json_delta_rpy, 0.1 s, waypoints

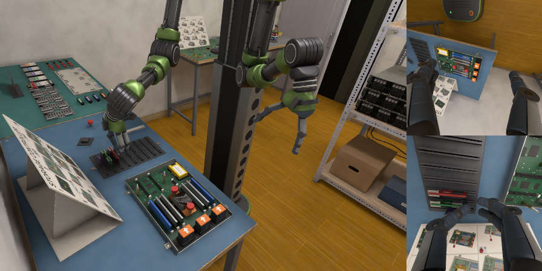R 532 -43 105, 0 4 -100, -10 99 4, 13, tips 0 -16 146, 12 14 147, -12 14 146. L 256 426 303, 19 -26 -95, 5 97 -26, 126, tips 0 75 145, 12 -74 147, -12 -74 146. Base. Camera 872 681 702, -62 -55 -57, -70 71 7

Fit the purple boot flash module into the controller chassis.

{"right": {"position": {"x": 19.7, "y": -28.5, "z": 3.2}, "rotation": {"roll": -0.7, "pitch": 2.0, "yaw": 28.0}, "thumb": {"thumb_x": 0.0, "thumb_y": 0.5, "thumb_z": 0.0}, "index": {"index_x": 0.0, "index_y": 0.3, "index_z": 0.1}, "middle": {"middle_x": 0.0, "middle_y": 0.4, "middle_z": 0.1}}, "left": {"position": {"x": 0.2, "y": -0.1, "z": -0.1}, "rotation": {"roll": 0.1, "pitch": 0.0, "yaw": 0.0}, "thumb": {"thumb_x": 0.0, "thumb_y": -0.7, "thumb_z": 0.3}, "index": {"index_x": 0.0, "index_y": 0.0, "index_z": -0.2}, "middle": {"middle_x": 0.0, "middle_y": 0.1, "middle_z": 0.1}}, "base": {"forward": -0.2, "left": -0.4, "turn_left": 0.0}}
